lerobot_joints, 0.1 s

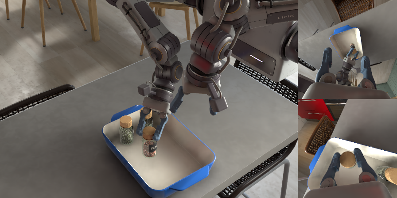R joints 108 11 55 123 41 49 162, 387 -3 130, 68 36 -64, 47 -88 0, 31. L joints 154 23 41 105 46 -52 45, 376 147 315, 2 -15 -99, 81 -58 11, 72. Torso joints 591. Camera 862 628 893, -47 -62 -63, -79 61 -1
{"right_j1.pos": 108.5, "right_j2.pos": 11.1, "right_j3.pos": 55.3, "right_j4.pos": 123.0, "right_j5.pos": 40.6, "right_j6.pos": 49.0, "right_j7.pos": 161.7, "right_grip.pos": 44, "left_j1.pos": 153.9, "left_j2.pos": 22.7, "left_j3.pos": 41.3, "left_j4.pos": 105.2, "left_j5.pos": 46.3, "left_j6.pos": -51.5, "left_j7.pos": 45.1, "left_grip.pos": 100, "t1.pos": 590.8}

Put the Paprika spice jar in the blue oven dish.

{"right_j1.pos": 107.0, "right_j2.pos": 10.8, "right_j3.pos": 53.9, "right_j4.pos": 122.0, "right_j5.pos": 38.2, "right_j6.pos": 50.2, "right_j7.pos": 159.7, "right_grip.pos": 31, "left_j1.pos": 153.9, "left_j2.pos": 22.7, "left_j3.pos": 41.3, "left_j4.pos": 105.2, "left_j5.pos": 46.3, "left_j6.pos": -51.6, "left_j7.pos": 45.1, "left_grip.pos": 100, "t1.pos": 590.8}
